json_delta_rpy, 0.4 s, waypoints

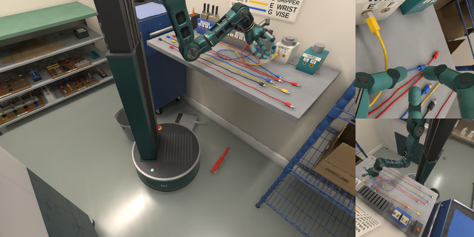R 550 59 964, 63 -45 -63, -25 -89 39, 25, tips 0 -21 152, 19 11 153, -18 10 153. Base. Camera 162 -794 1391, -5 69 -72, 100 4 -3

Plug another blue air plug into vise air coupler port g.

{"arm": {"position": {"x": 24.5, "y": -45.4, "z": -8.5}, "rotation": {"roll": -0.6, "pitch": -1.2, "yaw": -23.9}, "grip": 0.16, "thumb": {"thumb_x": 0.0, "thumb_y": 0.7, "thumb_z": -0.5}, "index": {"index_x": -0.6, "index_y": -0.3, "index_z": 0.0}, "middle": {"middle_x": 0.6, "middle_y": -0.7, "middle_z": -0.2}}, "base": {"forward": -0.1, "left": 0.0, "turn_left": 0.0}}
